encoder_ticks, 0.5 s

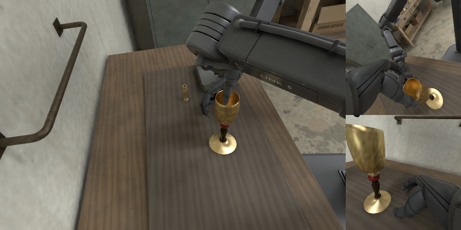R joints 78 38 -105 96 -140 21 -89, 563 -27 808, -4 58 -81, 98 18 8, 47, tips 13 10 105, 20 70 105, 5 69 105, -8 34 56, -18 33 50. L joints 99 25 -98 69 134 -75 -71, 548 46 972, -1 0 -100, 34 94 0, 70, tips 13 2 105, 20 -81 106, 5 -81 105, -8 -34 56, -18 -33 51. Torso joints 650. Camera 625 433 1316, 11 -66 -74, -99 -5 -10
2933,2486,855,3142,455,2285,1036,47,13,10,105,20,70,105,5,69,105,-8,34,56,-18,33,50,3171,2329,938,2828,3568,1189,1239,70,13,2,105,20,-81,106,5,-81,105,-8,-34,56,-18,-33,51,650

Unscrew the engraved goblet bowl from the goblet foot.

2848,2374,915,3099,337,2361,1118,47,13,10,105,20,70,106,5,70,106,-8,34,56,-18,33,51,3124,2336,929,2836,3545,1229,1212,62,13,-4,105,20,-77,106,5,-76,105,-8,-34,54,-17,-33,49,652
